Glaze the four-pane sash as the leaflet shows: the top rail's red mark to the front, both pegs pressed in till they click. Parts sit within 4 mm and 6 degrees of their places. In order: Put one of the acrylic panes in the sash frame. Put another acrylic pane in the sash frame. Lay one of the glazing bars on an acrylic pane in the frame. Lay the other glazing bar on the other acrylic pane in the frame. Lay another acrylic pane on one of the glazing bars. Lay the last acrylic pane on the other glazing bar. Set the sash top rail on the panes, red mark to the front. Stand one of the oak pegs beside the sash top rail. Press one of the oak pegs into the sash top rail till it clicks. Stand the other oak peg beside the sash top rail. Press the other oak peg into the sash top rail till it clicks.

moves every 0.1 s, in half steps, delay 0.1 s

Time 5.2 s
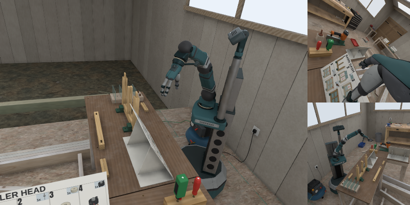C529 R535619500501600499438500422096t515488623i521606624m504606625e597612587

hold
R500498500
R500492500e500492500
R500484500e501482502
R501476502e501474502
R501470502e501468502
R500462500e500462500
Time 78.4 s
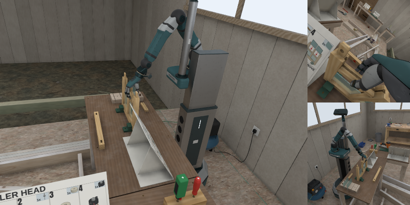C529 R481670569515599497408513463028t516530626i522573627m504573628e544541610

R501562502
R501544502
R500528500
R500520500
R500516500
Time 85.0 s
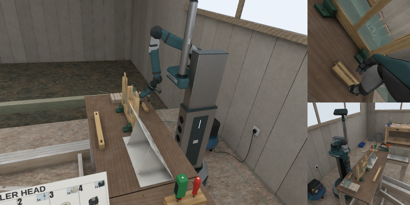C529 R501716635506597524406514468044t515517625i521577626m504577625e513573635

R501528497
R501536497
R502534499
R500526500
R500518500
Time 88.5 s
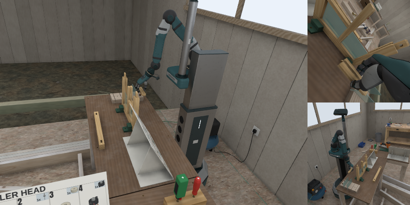C529 R492684635506597524406513467028t516529626i522572627m503572628e535543635

R445388500
R440392499
R436396499
R428402498
R419412499
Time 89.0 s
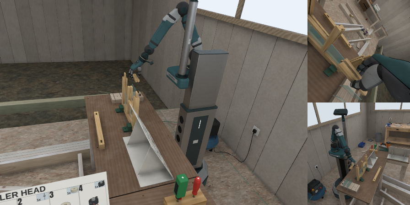C529 R478656634506597524406514467028t516529626i522572627m503572628e554530635

R419432499
R426452498
R442470498501498502500
R458482498
R472490499
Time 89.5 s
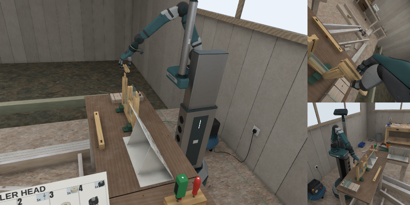C529 R459640634506597524407514467028t516529626i522572627m503572628e552531635

R484496500
hold
R498500501
hold
hold
B499500500
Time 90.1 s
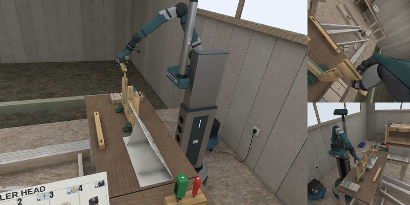C529 R455639634505597524407513467028t516529626i522572627m503572628e550532635

B491500499
B476500499
B460500498
B449500498
B446500497
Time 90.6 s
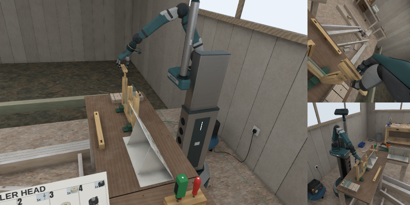C529 R458639626505597524407513467028t516529626i522572627m503572628e553532627

B451500497
B462500497
B478500498
hold
R498500505
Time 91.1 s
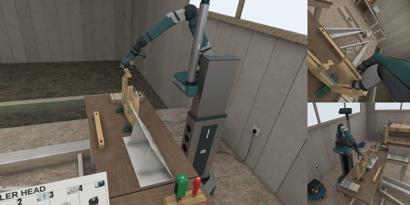C529 R466639606505597524406513468028t516529626i522572627m503572628e561532608

hold
hold
hold
hold
hold
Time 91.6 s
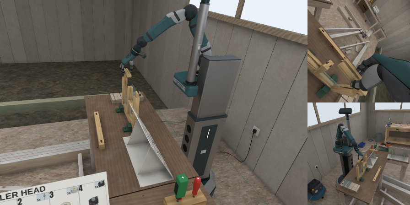C529 R466639607505597524406513468028t516529626i522572627m503572628e561532608

hold
R502502499
R505522497503496501500
R510544497503494501500
R507552496
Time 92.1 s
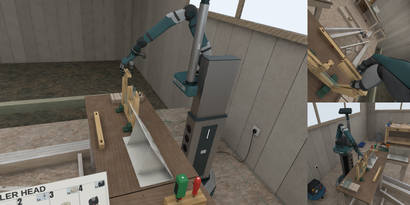C529 R466640607505597525407513467028t516529626i522572627m503572628e561533607

R502548499
R500536500
R501522502
R503510501
hold
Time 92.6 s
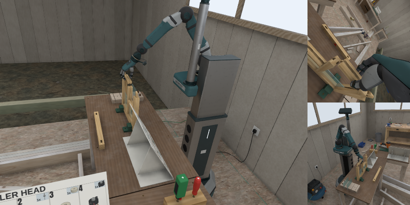C529 R467651607505597525407514465028t516529626i522572627m503572628e555536607

hold
hold
R500502500
R498508501
R498512501
R500514500
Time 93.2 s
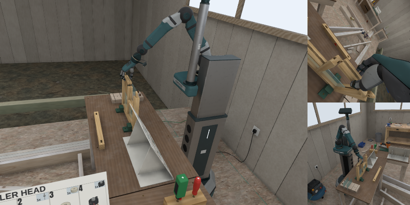C529 R467652607504597526407513466028t516529626i522572627m503572628e555536607

R502516499
R502516499
R500516500
R500516500
R500516500
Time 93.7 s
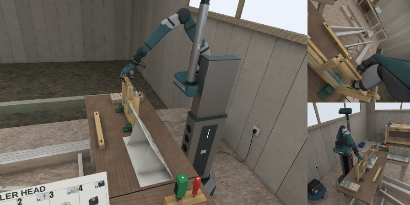C529 R467657607505597525407513465028t516529626i522572627m503572628e552538607

R500514500
hold
hold
hold
R501524502
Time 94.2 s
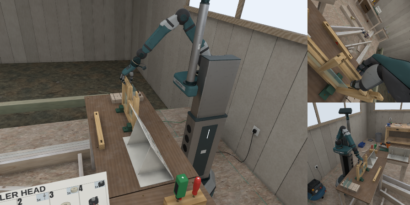C529 R467659607505597525407513465028t516529626i522572627m503572628e551539607

R501552502
R501578502
R500586500
R502578499
R502562499
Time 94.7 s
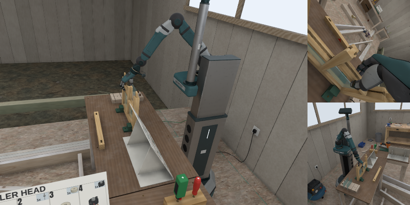C529 R467675607505597526407514466028t516529626i522572627m503572628e543546607

R502544499
R500528500
R500518500
R501514502
R503510501
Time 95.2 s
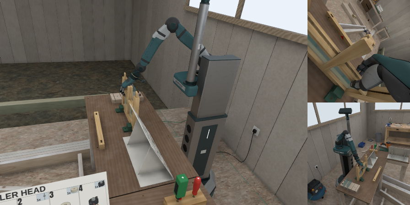C529 R467684607505597526407514466028t516529626i522572627m503572628e536553607

hold
hold
R500498500t500503499i500497499m500498499
R500494500t501500500i500499500m500499500
R500482500t500498500i500502500m500502500
R500462500t500496500i500504500m500504500
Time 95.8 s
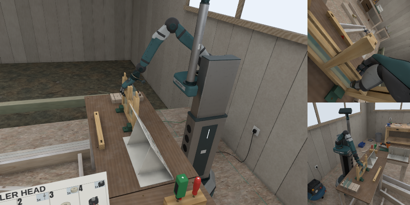C529 R467684607505597526407513466030t516528626i522573627m503572628e536553607

R500432500t500489499i500508499m500509499
R500406500i499505499m501506498
R502390499t500493499i499501499m501500498
R502382499t499498499i499497499
R502380499m500497499
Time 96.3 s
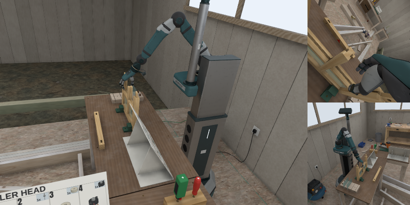C529 R467666607504597526407513465047t516517625i521579626m504579626e547543607

R507384496499500503500t500501500
R536412473493506520500t500501500i500499500m500499500
R569446451484510536500m500499500
R591474436477510545500i500499500
R591488436473508547500
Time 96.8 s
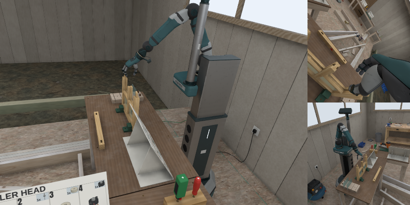C529 R474642601492598520405499468043t515518624i521576626m504576626e568529606

R571496447476506539500
R551498460480502527500
R529500477489500513500
hold
R501502497
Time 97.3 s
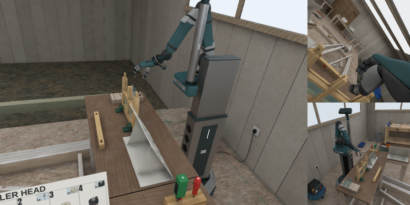C529 R489639590464593504409466475042t515518624i521575625m504576625e580525605

hold
hold
hold
B502500500
B510500500
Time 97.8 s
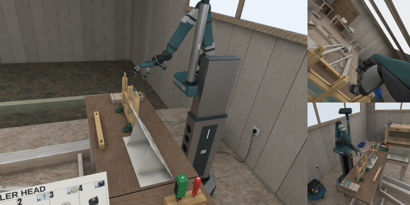C529 R489639589464593504409466475042t515518624i521575625m504576625e580525605

B521500500
B533500499
B543500499
B552500499
B559500499
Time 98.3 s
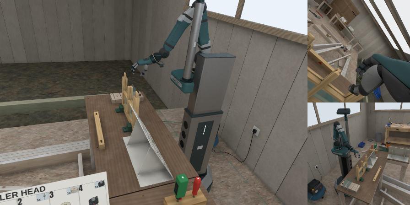C529 R484639604464593504409466476042t515518624i521575625m504576625e575525616

B565500499
B569500499
B571500498
B570500498
B567500498
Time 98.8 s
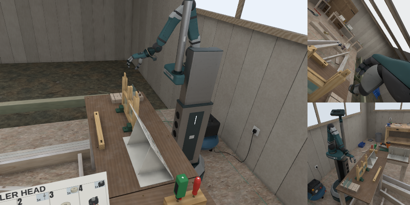C529 R472639636464593504409466476042t515518624i521575625m504576625e564525648

B563500498
B557500498
B549500499
B540500499
B529500499
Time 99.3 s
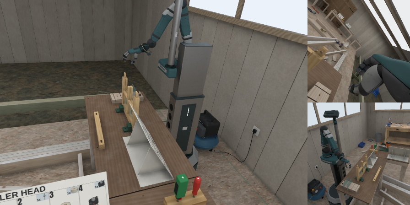C529 R461639665464593504409466477042t515518624i521575625m504576625e553525677

B518500500
hold
hold
hold
hold
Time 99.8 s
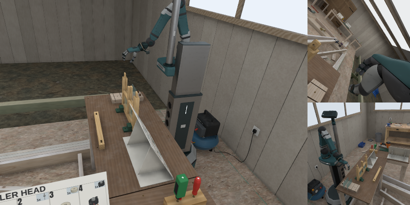C529 R459639670464593504409466477042t515518624i521575625m504576625e550525685

hold
R500522500502498495500t500505500i500495500m500495500
R501550497506498490500
R499582498509496484500i500495500m500495500
R498602501509494479500t500504500i500495500m500495500
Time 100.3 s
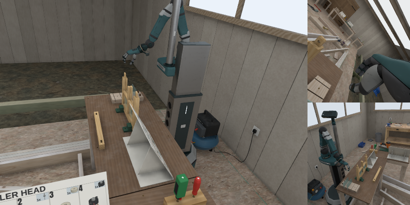C529 R460646670469595506408471475034t515522624i521571625m504571625e546526684

R498616501512494475500t500501500i500498500m500499500
R500618500512492475500t500506499i500496499m500498499
R500610500510492476500t500502500i500498500m500499500
R500598500508494482500t500506499i500495499m500497499
R502588499505496488500t500501500i500499500m500499500
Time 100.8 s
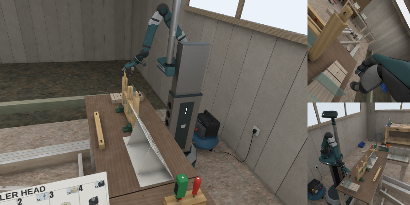C529 R460675671489598514406494467025t515527624i521566625m504568625e522539681

R502580499502498492500t500499500i500502500
R500564500502498495500
R500548500
R502532499
R502520499500500500500
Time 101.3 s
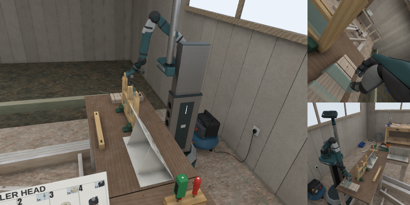C529 R460692671494599516406500465026t515527624i521567625m504567625e508553679

R500510500
hold
hold
hold
R501512493t500504500i500496500m500496500
R502524487
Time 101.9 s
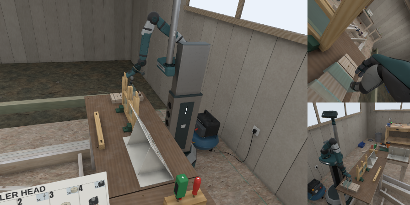C529 R460694671494599516406500465026t515526624i521567625m504567625e506555678

R501534490500500500500t500504500i500496500m500496500
R502538495500500500500t500503500i500496500m500496500
R502538499t500503500i500496500m500496500
R500532500t500503500i500496500m500496500
R500524500t500503500i500495500m500496500
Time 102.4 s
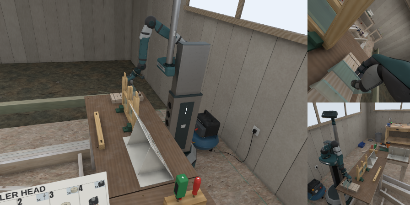C529 R461704669494599515406500465013t516532624i521561625m504560625e501563677

R500516500t500503500i500495500m500496500
R500508500t499503500i500495500m500496500
Rt499504500i500495500m500496500
R502500499t500504500i500495500m500495500
Rt500504500i500496500m500496500
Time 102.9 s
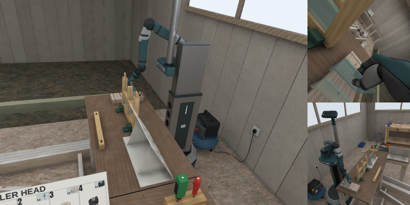C529 R460707669494599515406500465002t515537624i521554626m504554625e499566676

Rt500501500i500499500m500500499
Rt501505498i500497498m500500499
Rt501507498i500496498
Rt501507498i500495498m500498500
hold
Rm500497499
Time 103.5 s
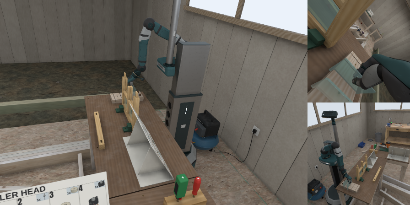C529 R460707669494599515406500465000t515538624i522552625m504553625e499566676

hold
R500496500
R500474500
R500446500
R500414500
R500394500
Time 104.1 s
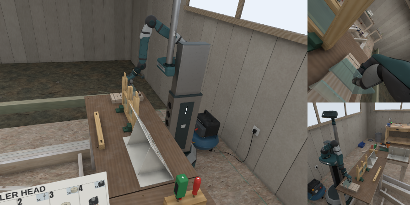C529 R460701669494599515406500465000t515538624i522552625m504553625e502562677

R496384500
R491382500
R484384500
R479384500
R471384502500502500500
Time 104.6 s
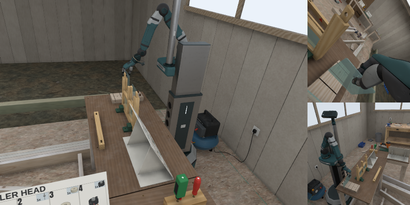C529 R458670669494599515406500465000t515538624i522552625m504553625e522539680

R467384502
R463384500
R462384501
R464392501500502500500
R469404501
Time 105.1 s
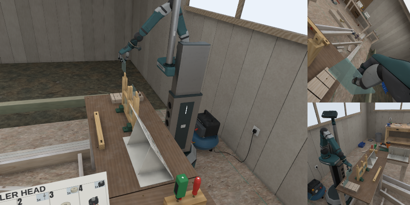C529 R449640669494599515406500466000t515538624i522552625m504553625e541528683

R475424500
R482444501
R488466500
R493480499
R496490500
